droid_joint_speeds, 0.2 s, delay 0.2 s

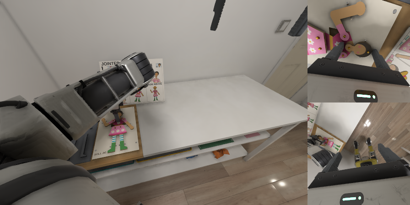R joints 150 -1 -125 61 -24 99 -132, 403 4 1285, 0 0 -100, 0 -100 0, 110. L joints 91 -2 123 83 85 57 52, 413 461 807, 0 0 -100, 76 66 0, 86. Torso joints 425. Base. Head 29 41. Camera 114 41 1307, 66 37 -65, 49 -87 0

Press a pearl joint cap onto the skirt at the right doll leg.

[0.00, 0.03, -0.01, 0.10, -0.01, -0.07, 0.02, 0.00, 0.13, -0.01, 0.01, 0.11, -0.09, 0.00, -0.04, 0.22, 0.020, 0.000, 0.000, 0.00, 0.00, 0.00]
